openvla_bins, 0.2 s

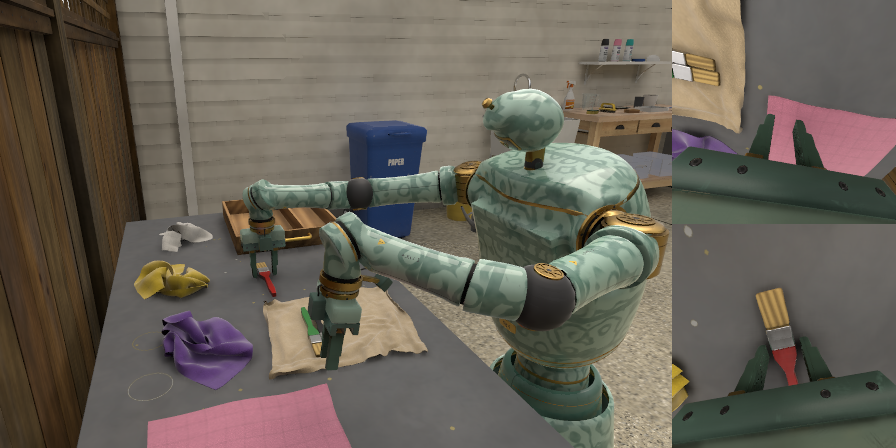R -194 128 1287, 0 94 33, 95 -11 30, 43. L -11 225 805, -13 95 29, 26 31 -91, 26. Base. Camera 563, 0 -94 -33

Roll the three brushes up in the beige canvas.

128 128 128 128 128 128 99 128 128 128 128 128 128 60 128 128 128
